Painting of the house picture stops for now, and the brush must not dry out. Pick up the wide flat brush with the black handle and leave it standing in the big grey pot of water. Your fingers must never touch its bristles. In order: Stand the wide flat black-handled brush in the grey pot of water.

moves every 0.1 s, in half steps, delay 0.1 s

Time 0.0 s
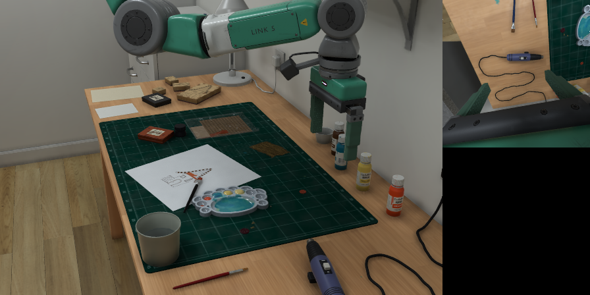C526 R550607462500600500468500595110e469559490

hold
R490506513500496500500
R474518531500490500500
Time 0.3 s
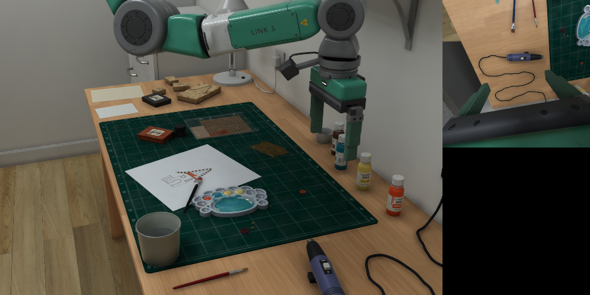C526 R550607462500600500468500595110e469559490

R453532553500484500500
R440542567500480500500
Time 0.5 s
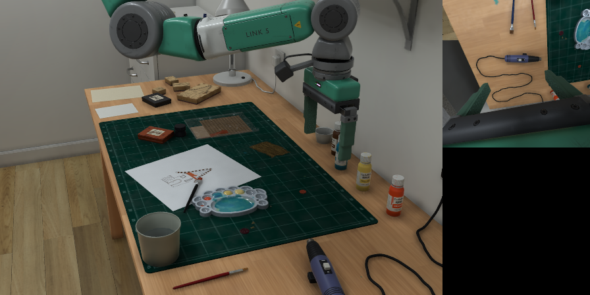C526 R547609466500600500464500593110e467561492

R433548579500476500500
R433548579500476500500
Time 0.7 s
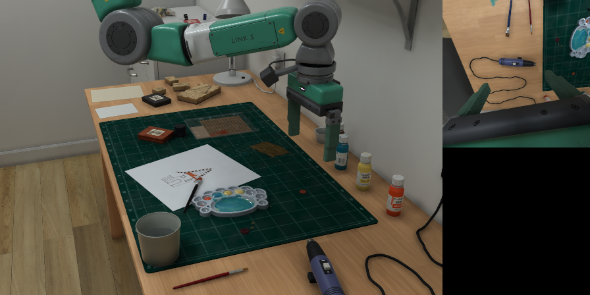C526 R541613473500600500457500590110e460565497

R433548579500476500500
R434548577500476500500
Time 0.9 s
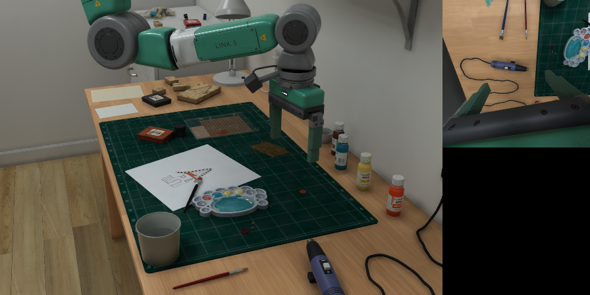C526 R534618481500600500449500586110e453569504

R433548579499476502500
R433548579499476502500
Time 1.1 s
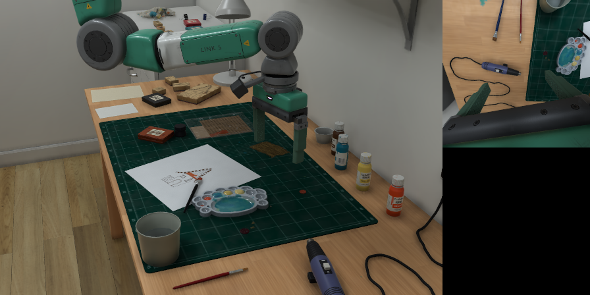C526 R527623489501600500442500582110e446571511

R434550577500476500500
R432550576502476501500
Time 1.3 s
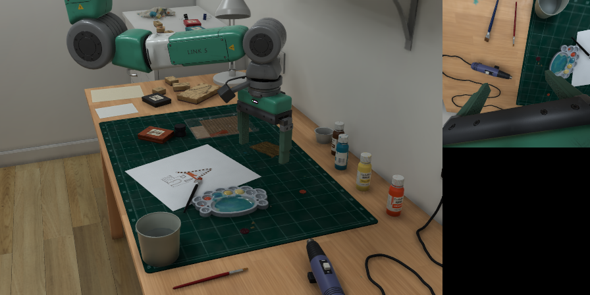C526 R521628497500600499435501576110e439572518

R433550574500476500500
R435552575500476500500e435490561
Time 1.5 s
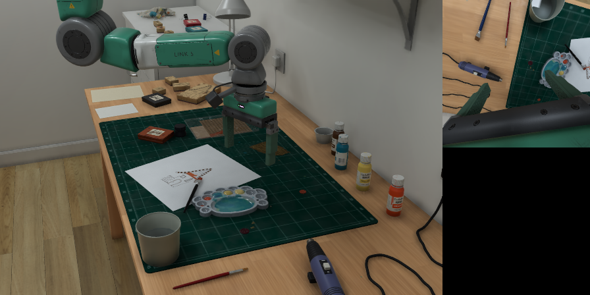C526 R514633505500600500429500571110e432572524

R434554577500476500500e437486557
R437554576500476500460e439484550
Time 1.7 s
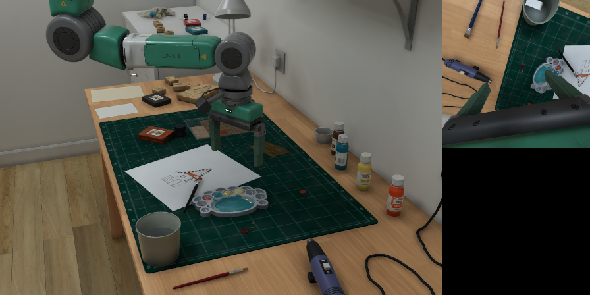C526 R507638512500600500424500564110e425571530

R435556575500476500460
R435558575500476500460
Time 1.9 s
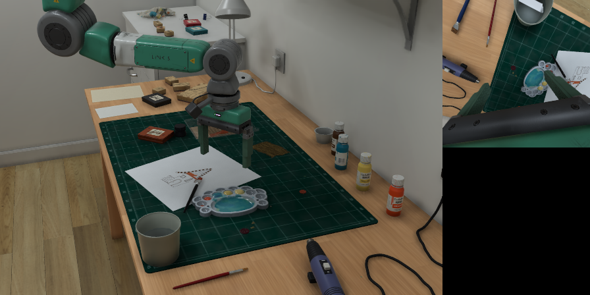C526 R501644520500600500418500558096e419570536

R437560572500476500460
R438562570500476500474
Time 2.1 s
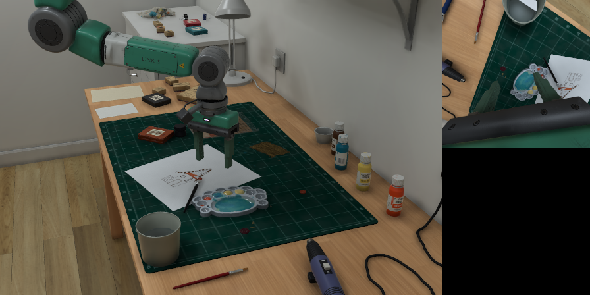C526 R495650527500600500414500551058e413568539

R439568568500476500500e466486514
R443570566500476500500e475490510
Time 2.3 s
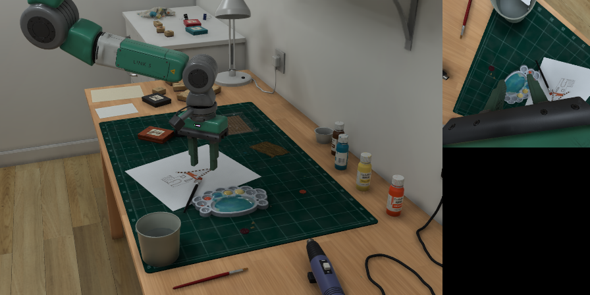C526 R488656534500600500410500543042e408567540

R448578562500474500500e487496502
R452584555500474500500
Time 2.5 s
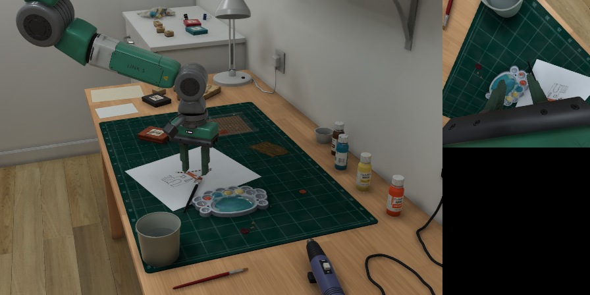C526 R483663541500600500407500535042e406566541

R465582542500478500500
R478572524500484500500
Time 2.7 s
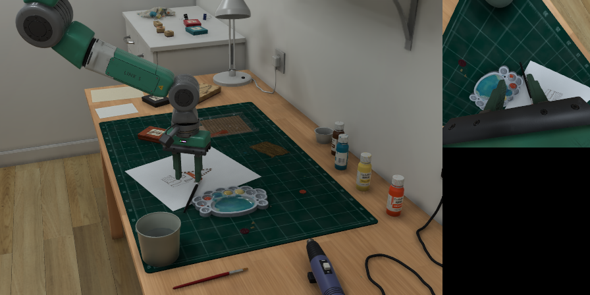C526 R478672546500600500404500527042e406566540

R491548511501490498500
R496522502
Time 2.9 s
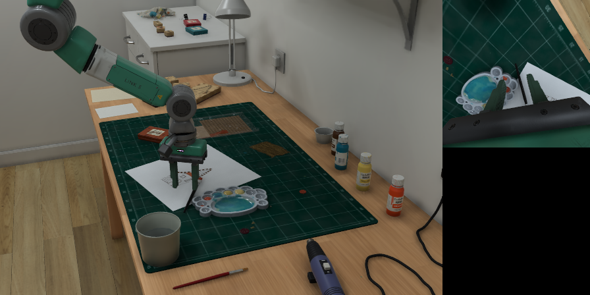C526 R476679548500600499402500522042e408567538

R500504500502498501500
hold
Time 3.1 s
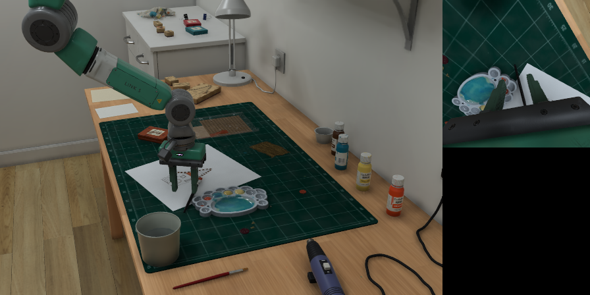C526 R476681548500600500402500521042e409568537

R501498498500500500500
R497504501500500500477
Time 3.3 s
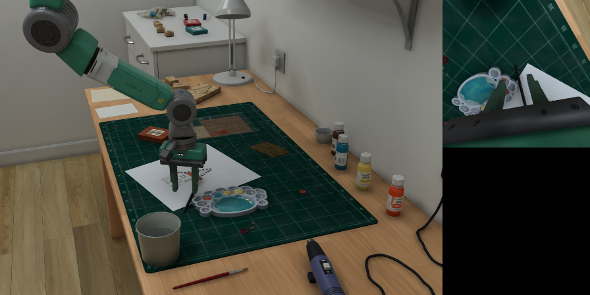C526 R476681548500600500402500520042e410568537

R498520499
R499536497
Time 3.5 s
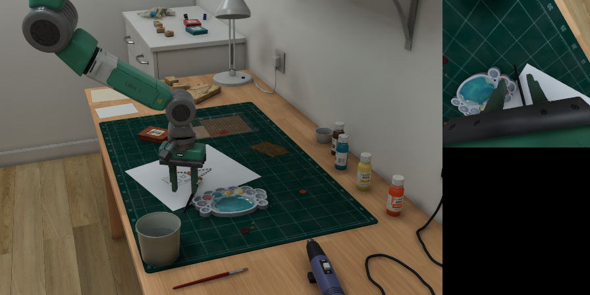C526 R476681548500600500402500520031e410568537

R498554499
R499562502e549512485
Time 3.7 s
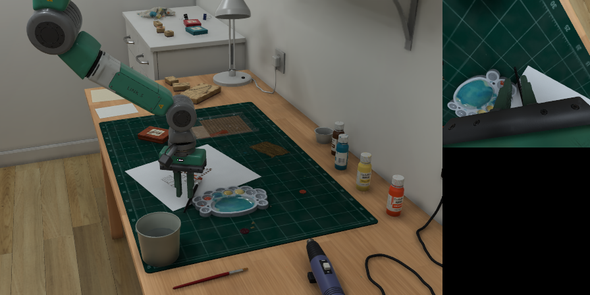C526 R476684548500600500402500520019e412569536

R501550498e542510488
R501530498e526504492
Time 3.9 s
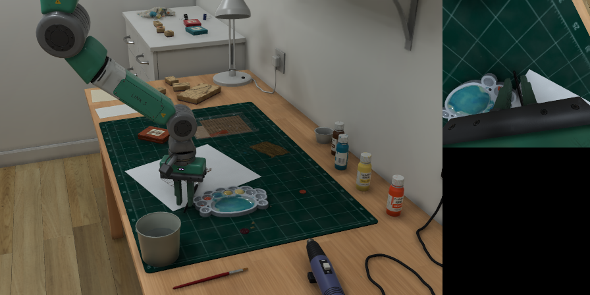C526 R476692548500600500402500520019e417570534

R498514499e513502494
Re505500496
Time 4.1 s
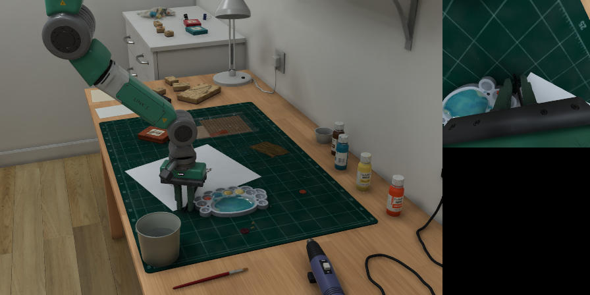C526 R476694548500600500402500520019e420571533

hold
R500500500
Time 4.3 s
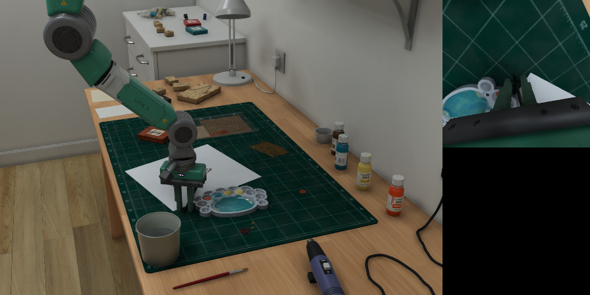C526 R475695548500600500402500520019e421571533

R500500500500502500481
hold
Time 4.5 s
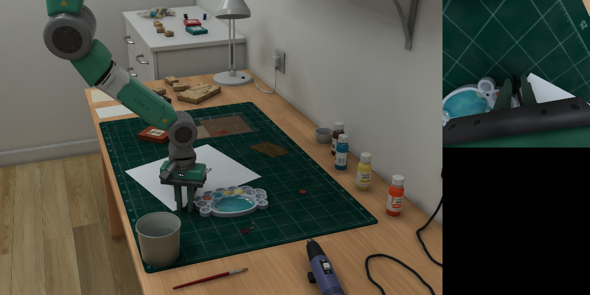C526 R476695548500600500402500520019e421571533

R500502500
hold
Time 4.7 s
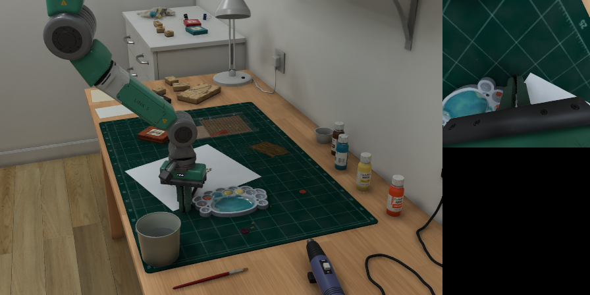C526 R475695548500600500402500521005e421571533

hold
hold
R498478492498498499500
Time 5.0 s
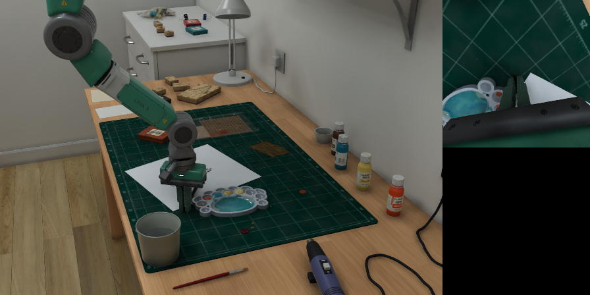C526 R476695548500600500402500521005e421571533

R495454481494498501500
R489430460483500504500
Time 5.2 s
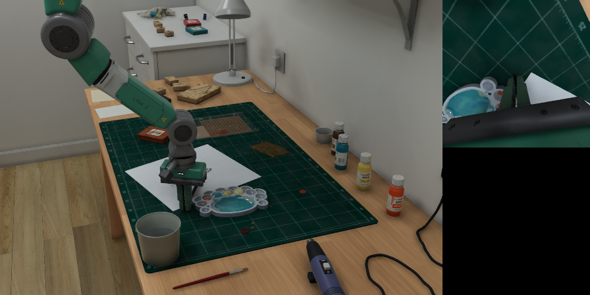C526 R475692547500600500402500520005e419570533

R487418441471500506500
R483410428465500507500e441478527
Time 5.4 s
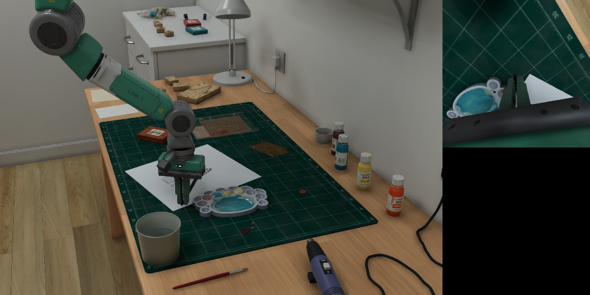C526 R475685543499600494402500521005e413569536

R482410423465500507500e450480524
R484414420465502507500e459482517
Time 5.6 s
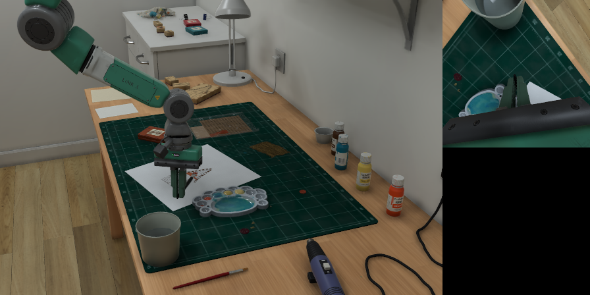C526 R473676535496598482402500520005e407567538

R481416416464500509500e463484510
R481416416464500509500e468486506
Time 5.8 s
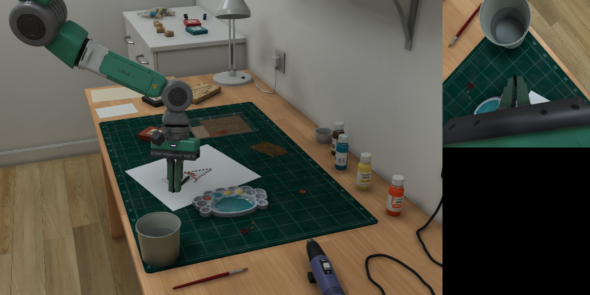C526 R471668527494596471402500521005e403565540

R481418416465500507500e472486504
R482430426468500506500e478490501
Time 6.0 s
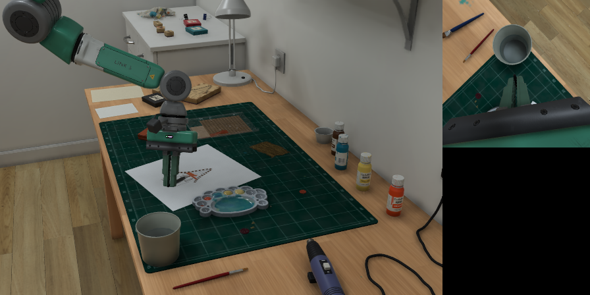C526 R469659519492592461402500520005e399563541

R485446439474500505500e486494501
R492468463483500504500
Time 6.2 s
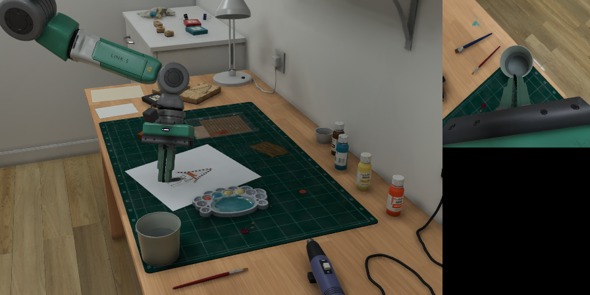C526 R467653512490587452402500520005e397562541

hold
R499498497
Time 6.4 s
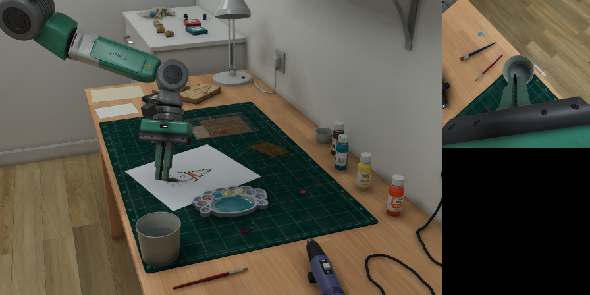C526 R467650509489585448402500520005e396562541

R500500500
hold
R497494489497500501500
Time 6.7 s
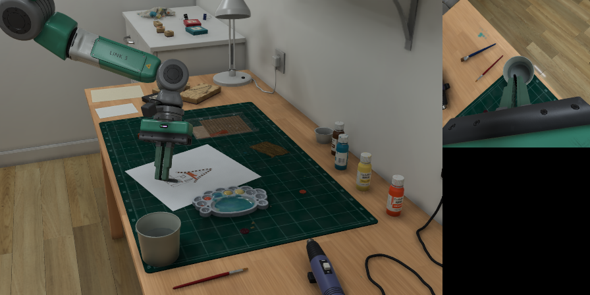C526 R467650509489584447402500520005e396562541

R491486464494500501500
R485472437489500503500
